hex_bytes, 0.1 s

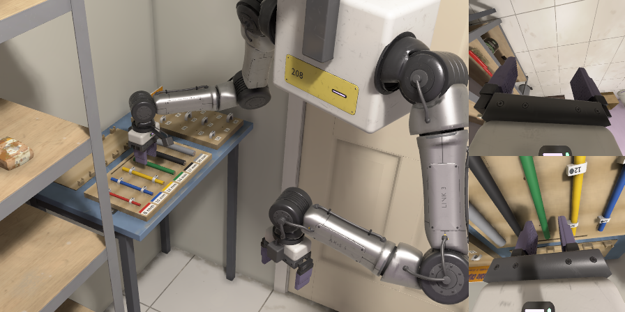R -254 1042 1504, -1 100 1, -47 0 -88, 38. L 131 971 960, 0 100 0, 66 0 -75, 94. Base. Camera 1903, 1 57 82, 100 -2 0

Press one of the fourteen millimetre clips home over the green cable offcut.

8636DC7F9800800800983800800800800800800000800800800
